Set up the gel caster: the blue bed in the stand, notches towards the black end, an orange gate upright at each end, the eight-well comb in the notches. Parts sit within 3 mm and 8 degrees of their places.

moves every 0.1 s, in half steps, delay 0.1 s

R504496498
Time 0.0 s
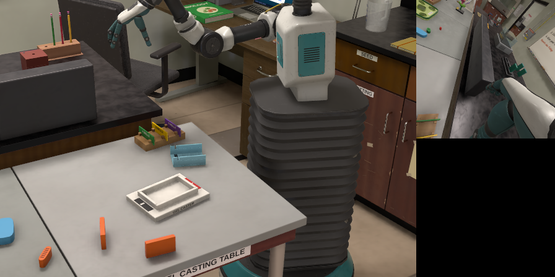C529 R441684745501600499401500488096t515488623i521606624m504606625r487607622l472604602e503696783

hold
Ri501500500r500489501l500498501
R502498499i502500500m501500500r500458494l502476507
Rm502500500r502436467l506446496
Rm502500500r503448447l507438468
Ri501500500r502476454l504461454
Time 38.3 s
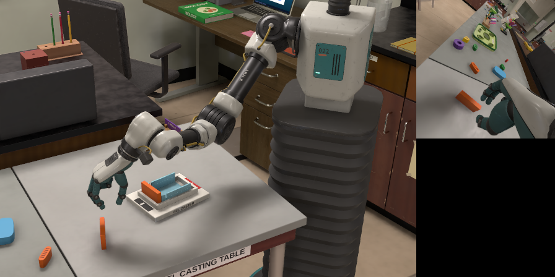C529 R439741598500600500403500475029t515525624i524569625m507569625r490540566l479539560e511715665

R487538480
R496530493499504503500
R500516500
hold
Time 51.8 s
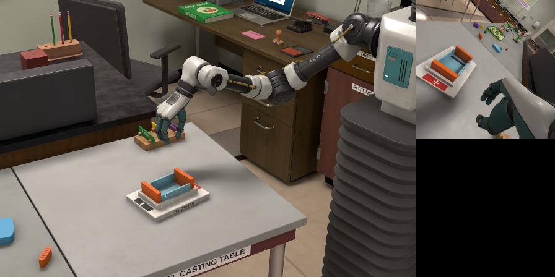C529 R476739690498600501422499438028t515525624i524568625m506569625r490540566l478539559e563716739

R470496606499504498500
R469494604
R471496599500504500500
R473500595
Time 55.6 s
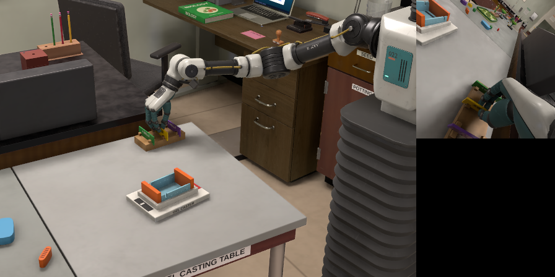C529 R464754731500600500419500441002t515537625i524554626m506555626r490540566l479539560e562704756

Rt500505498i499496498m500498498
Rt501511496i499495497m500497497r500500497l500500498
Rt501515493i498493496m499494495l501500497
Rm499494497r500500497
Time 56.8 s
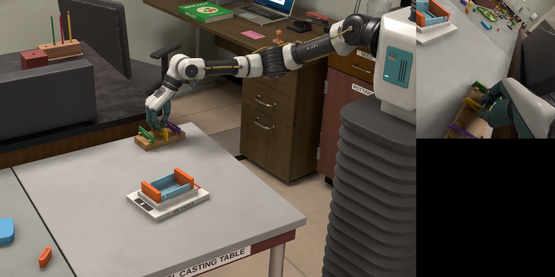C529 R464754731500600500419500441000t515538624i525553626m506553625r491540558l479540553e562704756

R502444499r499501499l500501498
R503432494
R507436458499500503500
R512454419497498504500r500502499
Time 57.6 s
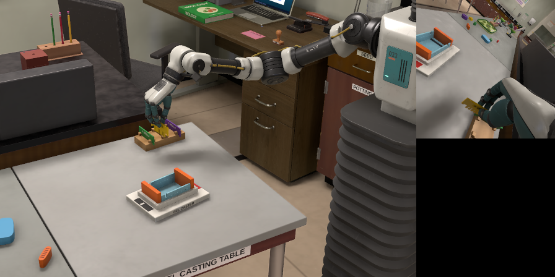C529 R465739709498600498420497440000t515538624i525552626m506553625r490543556l478542551e560706750

R512496385497498504500
R513496387497496504500
R512496385497496504500
R513496387496498505500
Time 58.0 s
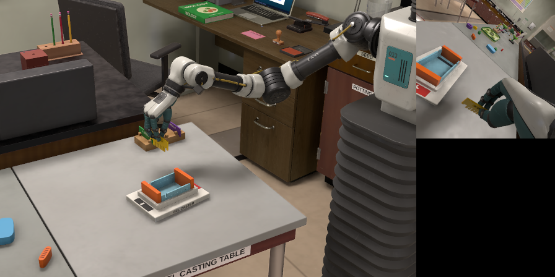C529 R466739686496600496421495439000t515538624i525552626m506553625r490543556l478542551e559714731

R513496387496498505500
R513496387
R512496385497498504500
R512496385498498505500
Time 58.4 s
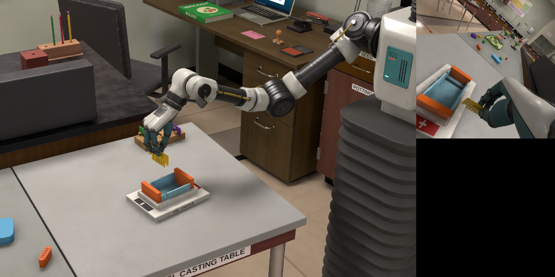C529 R467739663494600494422492438000t515538624i525552626m506553625r490543556l478542551e560716711

R513496392497498506500
R513498400497498504500
R511508426496498502500
R507518453
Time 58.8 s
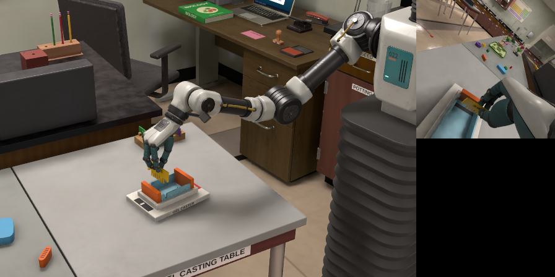C529 R469740641492599492423489437000t515538624i525552626m506553625r490543556l478542551e562713693

R505524479t502515495i497492497
R502520495
R503512501
hold
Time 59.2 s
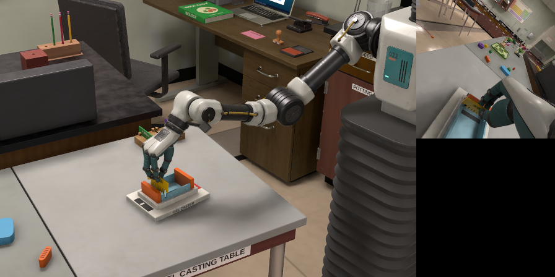C529 R469745637491599491424488437000t515538624i524553626m506553625r490543556l478542551e563712689

hold
hold
R504498500496500502500
R504500500495500503500
R503502501
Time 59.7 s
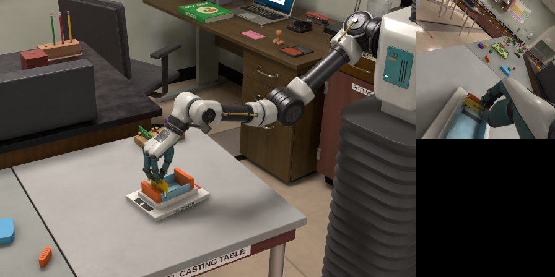C529 R469745637491599490424487437000t515539624i524553626m506553625r490543556l478542551e563713689

R503504501
R503506501
R504506500
R504506500
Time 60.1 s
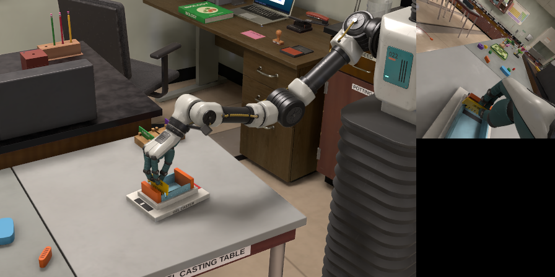C529 R469747637490599489424485437000t515539624i524553626m506553625r490543556l478542551e564714690

R502506499
R502506499
R502504499
R504504500
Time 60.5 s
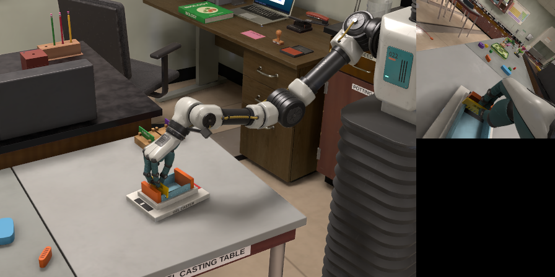C529 R469749637490599489424485437000t515539624i524553626m506553625r490543556l478542551e564714690

R504502500
hold
Rm500495498
R503496501
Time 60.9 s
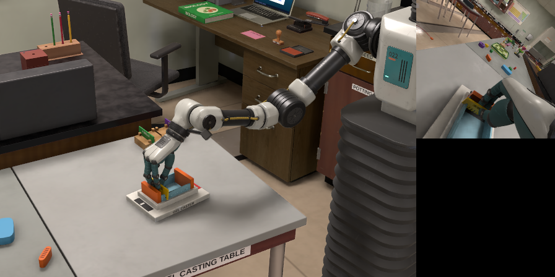C529 R469750637490599489424485437000t515539624i524553626m506553625r490543556l478542551e564714690

hold
hold
hold
Rt500496500i500499500m500499500l501500500
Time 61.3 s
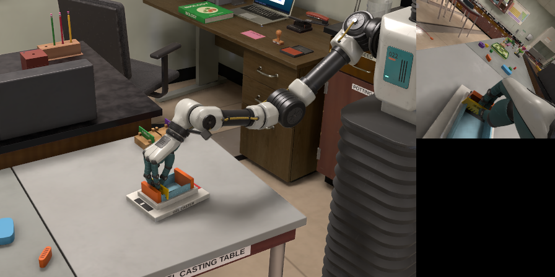C529 R469750637490599489424485437000t515539624i524553626m507554626r490543556l478542551e564714690

Rt500493501i500499500m500499500
Rt501493501i500499500m500499500
Rt501492501
Rt500493500i500500499m500501500
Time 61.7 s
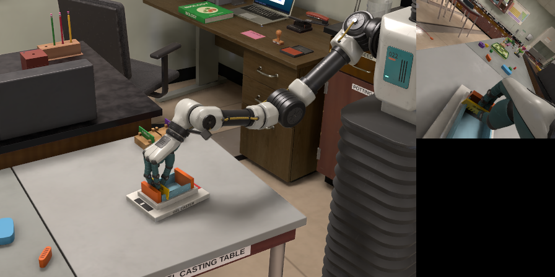C529 R469750637490599489424485437004t515533625i524553626m507553626r490543556l479542551e564714690

Rt498493500i500500499
Rt498493500
Rt498492500i500500501
Rt498492500
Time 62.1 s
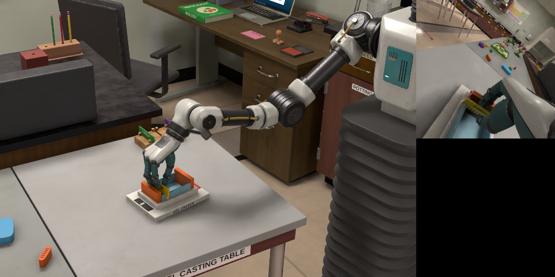C529 R469750637490599489424485437014t514524625i524553625m507554626r490543556l479542551e564714690

Rt498493499
hold
hold
Rt500500499
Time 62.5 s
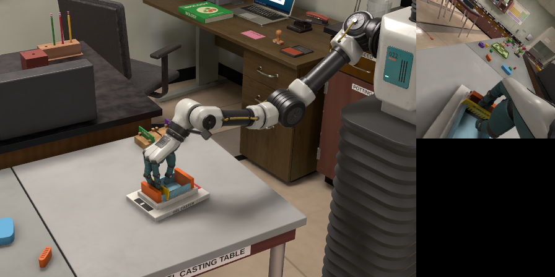C529 R469750637490599489424485437022t512516624i524553627m507554626r490543556l479542551e564714690

R504492498t500501500
R504484500
R503474501
R503468501
R502468499
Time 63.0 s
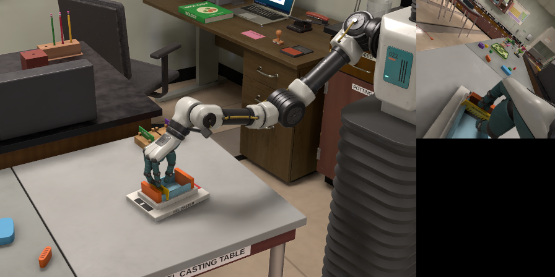C529 R469748637490599489424485437021t513517624i524553626m507554626r490543556l479542551e564714690

R502476499t500499500
R502484499
hold
hold
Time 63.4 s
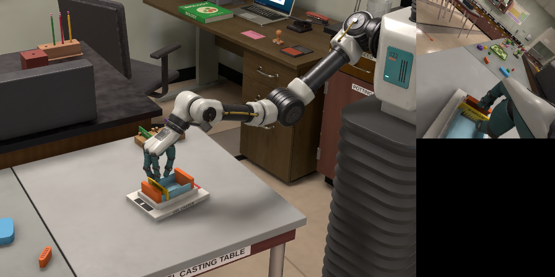C529 R469743637490599489424485437022t513516624i524553626m507554626r490543556l479542551e563713690

hold
hold
R503480501t503508500i500513499m500516499r500498507l500498506
R503462501t503498500i501523500m500525500
R503436501t502497500i501525499
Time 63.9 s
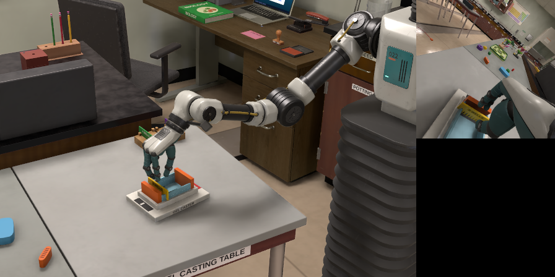C529 R469743637490599489424485437022t513516624i524553626m507554626r490543556l479542551e563713690

R504426500i500517499
R503424501r500500502l500500502
R503438501
R503456501r500500502
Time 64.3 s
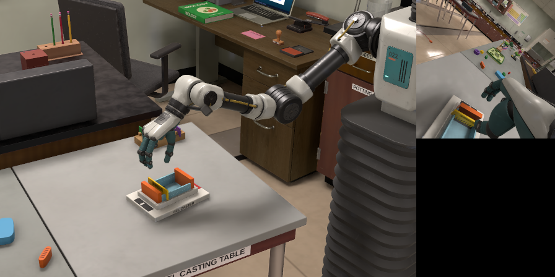C529 R469730637490599489424485437049t515515624i524578625m507579626r490541563l478540557e561710689

R504468500r500500502l500500502
R504482500
Rr500499501
hold
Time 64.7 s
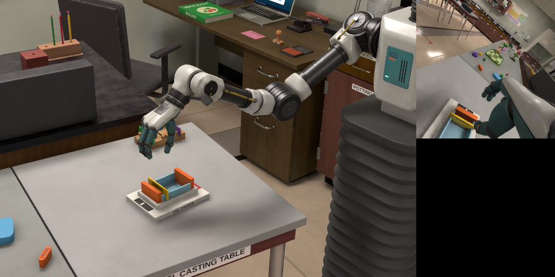C529 R469723637490599489424485437050t515514624i524579625m507579626r490541566l478539559e560708688

hold
hold
hold
hold
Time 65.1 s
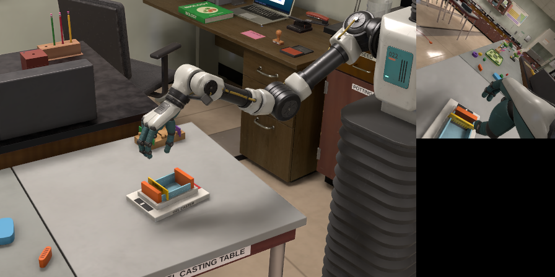C529 R469723637490599489424485437050t515514624i524579625m507579626r490540566l478540560e560708688

hold
hold
hold
hold
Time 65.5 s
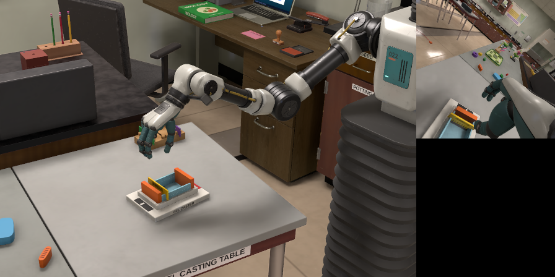C529 R469723637490599489424485437050t515514624i524579625m507579626r490540566l478540560e560708688

done
